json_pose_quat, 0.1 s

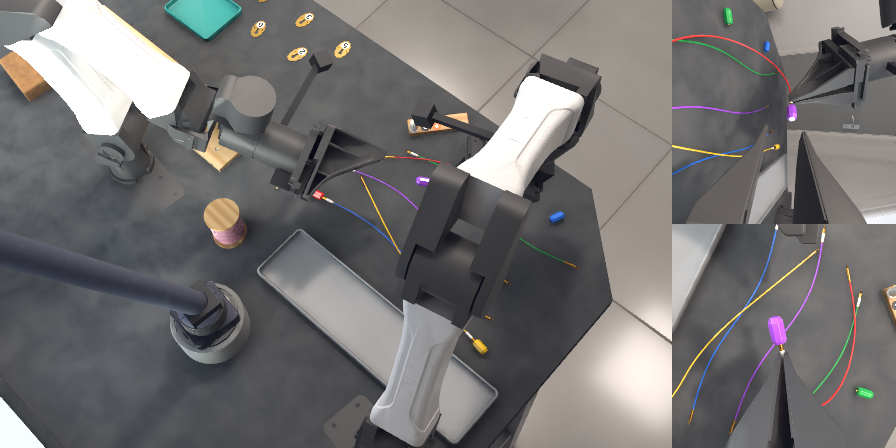R 344 -86 107, -27 35 -90, 71 70 6, 2. L 301 1 124, 48 -81 -33, -15 -45 88, 27. Camera -44 -473 1073, 22 40 -89, 77 -64 -9
{"right": {"position": [0.344, -0.086, 0.107], "rotation": [0.196, -0.371, -0.900, -0.114], "gripper": 0.002}, "left": {"position": [0.301, 0.001, 0.124], "rotation": [0.521, 0.813, 0.070, 0.250], "gripper": 0.027}}

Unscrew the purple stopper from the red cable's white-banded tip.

{"right": {"position": [0.344, -0.078, 0.103], "rotation": [0.220, -0.440, -0.863, -0.111], "gripper": 0.000}, "left": {"position": [0.306, -0.006, 0.119], "rotation": [0.519, 0.814, 0.071, 0.249]}}
